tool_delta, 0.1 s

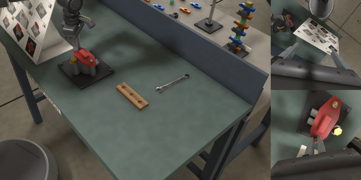R -230 711 940, 0 100 0, -20 0 -98, 12. L -438 356 1087, 0 100 0, -86 0 50, 110. Base. Camera 803, 2 72 70, 100 -2 0

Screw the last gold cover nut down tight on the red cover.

R500501499500500564488 L501500500500500500500 B500500500
